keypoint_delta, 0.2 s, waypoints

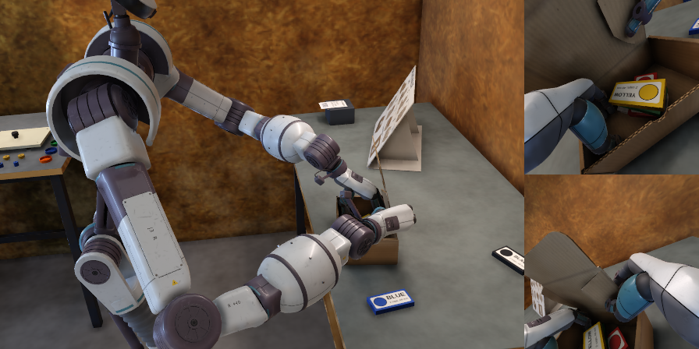R 295 808 1249, 11 47 88, 99 -13 -6, 3, tips 22 44 151, 29 66 153, 6 69 154. L 240 923 1409, 2 100 5, -98 1 19, 50, tips 21 -22 153, 30 -93 154, 6 -93 155. Base. Camera 946, -3 47 88, 100 7 0

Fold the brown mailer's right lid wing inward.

R500501500505500499496501500t501512496i500490496m501493497 L498516500498501503507499502t503501501i500496500m500500501 B500500500
